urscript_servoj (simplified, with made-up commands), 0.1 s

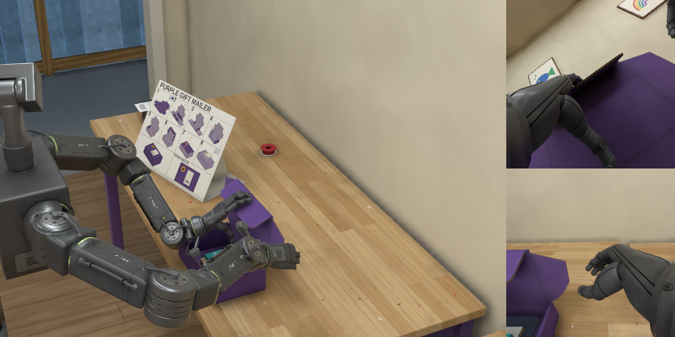R joints 82 63 -98 102 41 -24 103, 614 -226 971, 29 64 -72, 94 -32 9, 30, tips 13 18 105, 18 60 105, 3 61 105, -10 61 102, -23 63 92. L joints 71 19 -116 86 -49 -78 129, 620 -4 941, 91 -22 -34, -33 8 -94, 81, tips 12 31 89, 17 -110 89, 3 -111 91, -10 -111 88, -26 -105 70. Torso joints 725. Base. Camera -128 -1585 2118, 38 78 -50, 90 -44 0
right: servoj([1.4312, 1.1024, -1.7172, 1.7748, 0.7171, -0.4131, 1.8007])
right: rq_move(161)
right: set_thumb([0.013, 0.018, 0.105])
right: set_index([0.018, 0.060, 0.105])
right: set_middle([0.003, 0.061, 0.105])
right: set_ring([-0.010, 0.061, 0.102])
right: set_little([-0.023, 0.063, 0.092])
left: servoj([1.2311, 0.3355, -2.0193, 1.5072, -0.8482, -1.3584, 2.2504])
left: rq_move(0)
left: set_thumb([0.012, 0.031, 0.089])
left: set_index([0.017, -0.110, 0.089])
left: set_middle([0.003, -0.111, 0.091])
left: set_ring([-0.010, -0.111, 0.088])
left: set_little([-0.026, -0.105, 0.070])
set_torso([0.725])
set_base([0.000, 0.000, 0.0000])

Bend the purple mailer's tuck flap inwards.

right: servoj([1.4310, 1.1013, -1.7171, 1.7740, 0.7167, -0.4132, 1.8009])
right: set_thumb([0.012, 0.018, 0.105])
right: set_ring([-0.010, 0.062, 0.102])
left: servoj([1.2419, 0.3605, -2.0122, 1.5701, -0.8314, -1.3654, 2.2168])
left: set_index([0.017, -0.110, 0.090])
